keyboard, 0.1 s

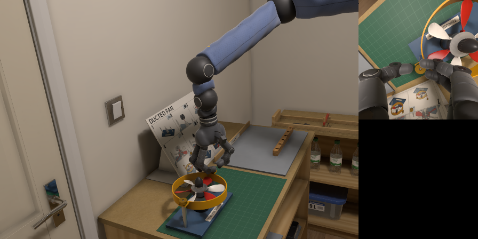R 68 598 1069, 5 100 3, -90 6 -43, 20, tips 0 -23 158, 15 12 156, -15 27 162. Base. Camera 705, -3 35 94, 100 10 0

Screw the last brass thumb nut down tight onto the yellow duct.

> z13 thumb 0 -1 1 index 0 5 1 middle 0 -2 1
